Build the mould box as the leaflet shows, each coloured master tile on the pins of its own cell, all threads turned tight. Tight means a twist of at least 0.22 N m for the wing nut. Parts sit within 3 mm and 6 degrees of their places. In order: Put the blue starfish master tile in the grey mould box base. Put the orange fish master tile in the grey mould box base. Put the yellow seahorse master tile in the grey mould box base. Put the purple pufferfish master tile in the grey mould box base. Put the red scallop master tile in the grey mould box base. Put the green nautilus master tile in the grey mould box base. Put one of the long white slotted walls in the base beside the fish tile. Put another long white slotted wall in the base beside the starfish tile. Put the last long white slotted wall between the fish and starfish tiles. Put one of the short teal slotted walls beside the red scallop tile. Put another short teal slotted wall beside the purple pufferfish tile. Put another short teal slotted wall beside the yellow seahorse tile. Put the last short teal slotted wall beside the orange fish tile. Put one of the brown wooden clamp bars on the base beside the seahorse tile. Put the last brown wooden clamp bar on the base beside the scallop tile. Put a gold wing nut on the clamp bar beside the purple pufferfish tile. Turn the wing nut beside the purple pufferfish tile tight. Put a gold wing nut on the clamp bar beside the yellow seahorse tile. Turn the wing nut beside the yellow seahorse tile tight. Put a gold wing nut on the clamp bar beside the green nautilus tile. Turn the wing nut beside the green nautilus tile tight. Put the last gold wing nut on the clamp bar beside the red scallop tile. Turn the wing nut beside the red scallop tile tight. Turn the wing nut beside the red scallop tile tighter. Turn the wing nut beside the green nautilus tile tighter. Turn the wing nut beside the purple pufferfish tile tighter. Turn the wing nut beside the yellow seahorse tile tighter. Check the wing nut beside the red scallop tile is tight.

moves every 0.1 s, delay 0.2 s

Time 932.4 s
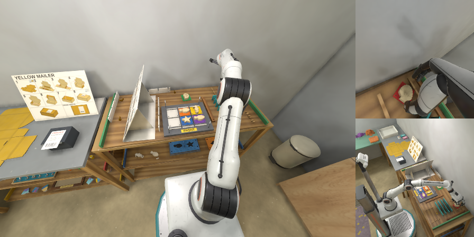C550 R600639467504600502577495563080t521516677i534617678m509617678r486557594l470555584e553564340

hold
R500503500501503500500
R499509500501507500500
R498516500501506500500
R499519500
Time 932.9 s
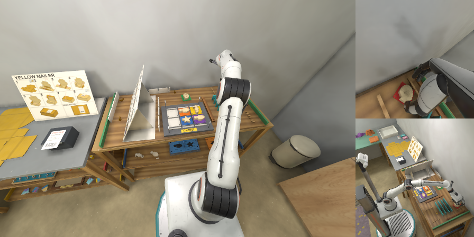C550 R600640467505600503579494561080t521516677i534617678m509617678r486557594l470555584e552564340

R500517499
R500513499
R500506499
hold
R499499499500501500500
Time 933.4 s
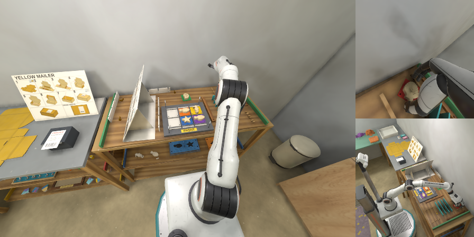C550 R600649467505600504582494557080t521516677i534617678m509617678r486557594l470555584e552567342

hold
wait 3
R500498499
R500498498
hold
hold
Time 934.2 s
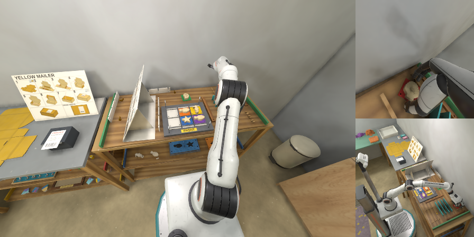C550 R600650467505600503582494557080t521516677i534617678m509617678r486557594l470555584e552567342

hold
Rt500506500i500496500m500495500
Rt500507500i500495500
Ri500495500m500494500
Rt500504500i500495500m500494500
Rt500503500i500495500m500494500
Rt500503500i500495500m500494500
